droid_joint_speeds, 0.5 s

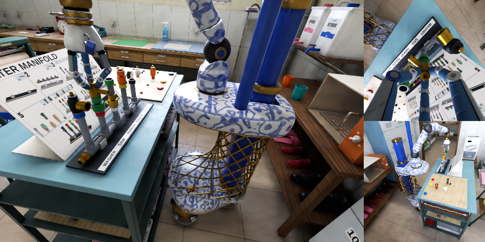R joints -16 28 40 90 -21 67 47, 415 339 1031, 5 1 -100, 97 22 5, 17, tips 0 -14 145, 14 9 147, -15 9 147. Torso joints 522. Base. Camera 99 754 1235, 9 -81 -58, -99 -16 6

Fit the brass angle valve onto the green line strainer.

[0.00, -0.01, 0.00, -0.02, 0.01, 0.02, -0.01, 0.98, 0.000, -0.038, 0.022, 0.052, 0.032, 0.038, -0.052, 0.032, 0.038, 0.002, 0.000, 0.000, 0.000]
